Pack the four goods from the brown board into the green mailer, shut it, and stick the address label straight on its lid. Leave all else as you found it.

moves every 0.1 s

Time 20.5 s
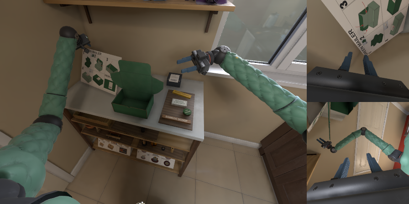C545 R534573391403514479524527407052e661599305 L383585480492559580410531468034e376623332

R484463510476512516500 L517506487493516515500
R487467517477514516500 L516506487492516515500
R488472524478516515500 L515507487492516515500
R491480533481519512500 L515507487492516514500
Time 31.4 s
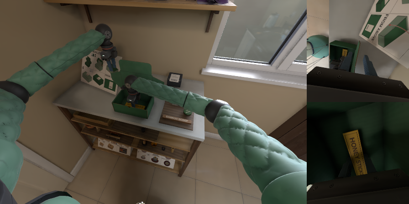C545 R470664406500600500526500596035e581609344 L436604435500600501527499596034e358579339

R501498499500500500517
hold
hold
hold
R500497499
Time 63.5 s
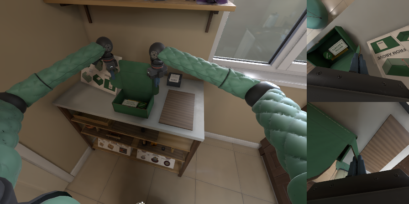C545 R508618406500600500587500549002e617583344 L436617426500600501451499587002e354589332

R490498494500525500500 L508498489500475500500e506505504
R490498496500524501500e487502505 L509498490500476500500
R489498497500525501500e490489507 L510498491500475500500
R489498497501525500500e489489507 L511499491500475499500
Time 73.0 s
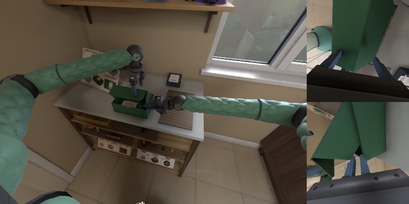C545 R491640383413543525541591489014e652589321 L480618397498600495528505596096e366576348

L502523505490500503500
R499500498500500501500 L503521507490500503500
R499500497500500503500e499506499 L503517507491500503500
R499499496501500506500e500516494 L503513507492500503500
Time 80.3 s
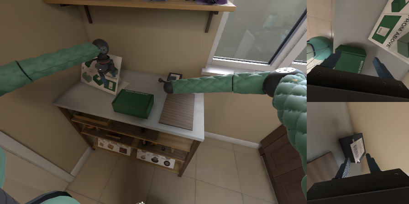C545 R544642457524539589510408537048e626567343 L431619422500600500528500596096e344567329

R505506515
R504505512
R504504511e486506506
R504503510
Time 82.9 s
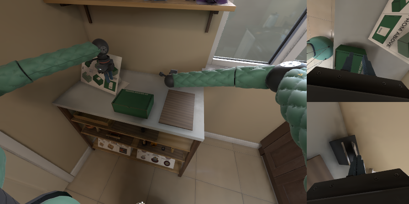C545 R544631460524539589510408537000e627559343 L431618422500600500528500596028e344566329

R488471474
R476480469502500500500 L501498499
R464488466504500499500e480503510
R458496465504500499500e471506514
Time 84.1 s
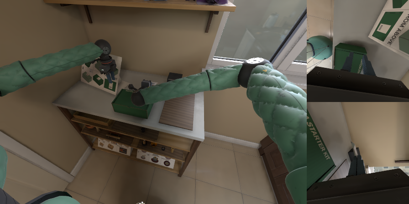C545 R497622418525525594507403524000e600562354 L436619422500600501528499596028e347567331

R460503465503500499500 L546505495
R461505464 L550506494501500500500
R462506464 L550505493502499500500e528507524
R467505468 L550506492
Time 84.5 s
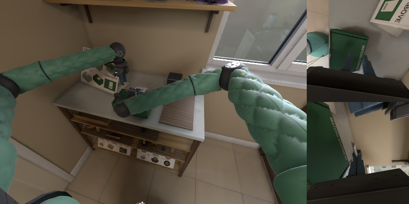C545 R479624402525522594506403522000e583568356 L456622420500600502527498596028e357570340

R474504474 L549505493501500499500
R485502484e480509500 L543504495501500499500
R493501491e488504500 L534503495
R498499496 L522502496501500500500
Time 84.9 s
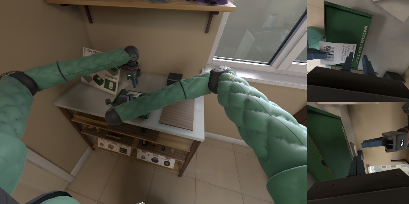C545 R471627395526522594506402521000e575572356 L475625418501600504527496596028e368573348

L511501497
R500498499 L504498498
L501498499
hold
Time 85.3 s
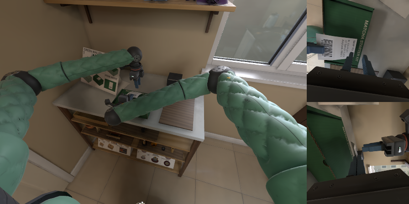C545 R471627395525522594506402521000e574572356 L477626418501600504527496596028e369574349

hold
R503509499500501500500 L501508498
R504519499 L501517498501500500500
R502519499 L501521499
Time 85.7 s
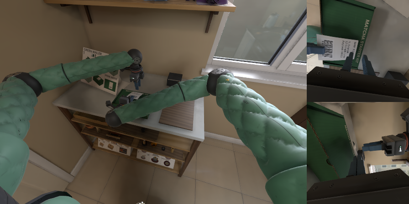C545 R471631395526522594506403521000e574575356 L477630418501600505527495596028e369576349

R501514499 L501520500
R501511499e496508499 L501520499501500499500
R501509499e496506499 L501519498
R501509499e496507499 L501514498
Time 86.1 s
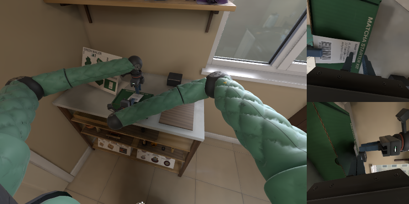C545 R471637395526522594506402521000e573578355 L477639418502600505527494596028e369580348

R501510499 L501509499
R501506499 L501508499
L501506499
L501503499e504501502
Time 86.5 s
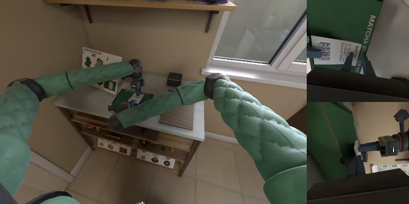C545 R471640395526522594506402521000e573579355 L477643418502600506527494596028e370582348

hold
hold
hold
R501498498500500500512
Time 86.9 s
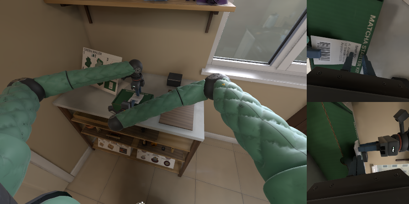C545 R471640396526522594506403521000e573579355 L477644418502600505527494596028e370581348

hold
hold
hold
hold
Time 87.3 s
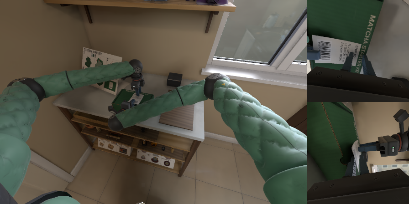C545 R471640395526522594506403521012e573579355 L477644418502600505527494596028e370581348

R499498494
R498498488
R496497484
R496497483
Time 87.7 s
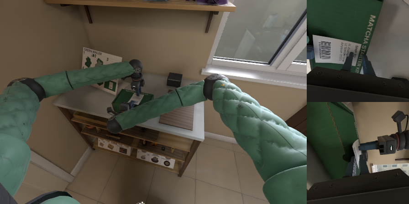C545 R470640392526522594506403522012e572580355 L477644418502600505527494596028e370581348

R498496480 L501495499500500500500
R502495478 L500488497499500501500
R509492480e502495501 L498483488
R518489480e500466507 L495483478
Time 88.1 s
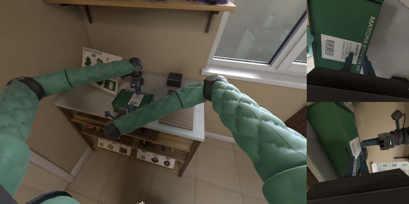C545 R471638383526522594506403522012e572580355 L477640416501600504527496596028e369579347

R528486482e498444509 L492487468
R534485483e504442507 L491493464
R536487486500501500500e511456503 L492501468
R532490490e513473500 L495507477
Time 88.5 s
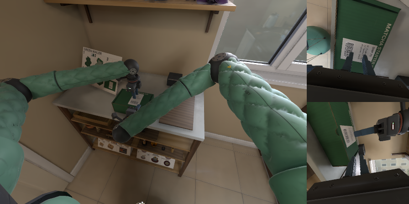C545 R485632376526522594506402521012e574557358 L473637403501600505527495596028e361578342

R520494496e510485500 L498511488
R508498499 L501514495
L501513499
R500498499 L500510499
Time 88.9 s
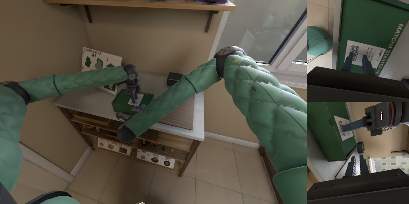C545 R489631375526522594506402521012e576553358 L472643400501600504527495596028e359581340

L500506498
L500501498
L501496498
L501489498
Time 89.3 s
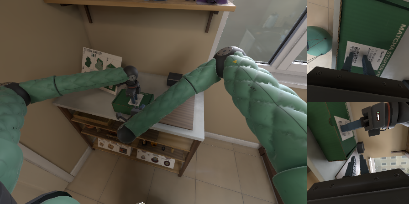C545 R489631375526522594506402521012e576553358 L472644400501600504527496596028e360581341

L501479499
L501473499
L501480499
hold
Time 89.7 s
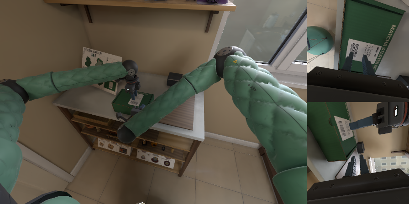C545 R489631375527522594506402521012e576553358 L472635400501600505527495596028e359578341

hold
hold
hold
R503496498500500500540 L493494501500500500540e497497498
R506494497500500500540 L483489504500500500540e491492494
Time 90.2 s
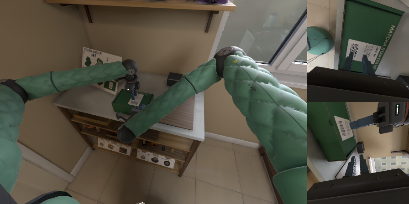C545 R490631375527522594506402521012e576553358 L471635400501600504527496596028e358577340

R507492496500500500540e505493500 L472483508499500500540
R507493496500500500537 L466480510499500500540
R507493497e503493500 L462478512499500500519e492496492
R507493498e503492500 L462479512499500501500e484490487
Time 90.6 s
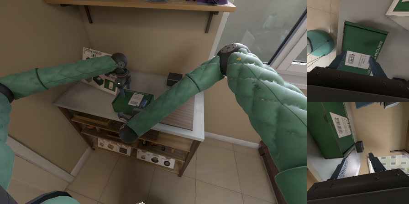C545 R492629374527522594506403522070e578549358 L457627405501600503527497596070e351573334

R507493498e503494499 L462479512
R508493497e504495499 L461477513499500501500
R508493496e504495499 L462478512
R508492497e503493499 L463478512
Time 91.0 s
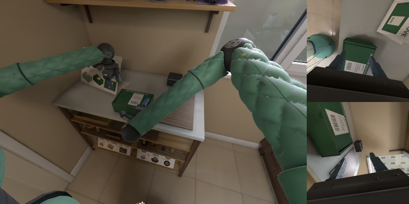C545 R495626374527522594506402521070e580545358 L440618411500600501527499596070e344567328

R507494497 L469483509499500500500
R507493497 L476485507
R508493497 L484490504
R507493497e503495499 L493494502
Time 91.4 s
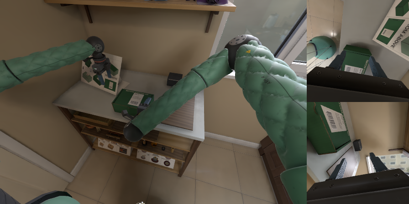C545 R498623373526522594506403522070e583543357 L428613414501600500527500596070e340564323

Re501496500 L499497500
hold
hold
R501498499 L501498499
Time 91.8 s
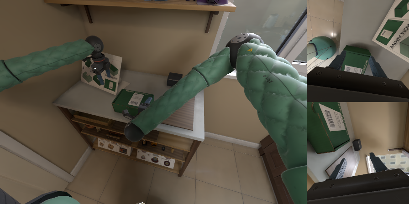C545 R499623373527522594506403522070e583542357 L427613415500600500527500596070e340564323

hold
hold
hold
hold
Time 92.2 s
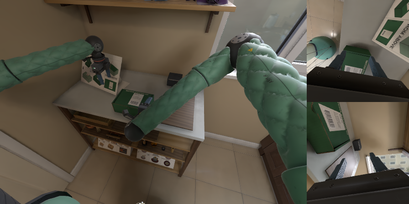C545 R499623373527522594506403522070e583542357 L427612415500600500527500596070e340564323

hold
hold
hold
hold
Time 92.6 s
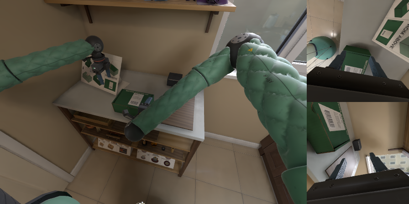C545 R499623373527522594506403521070e583542357 L427612415500600500527500596070e340564323

done
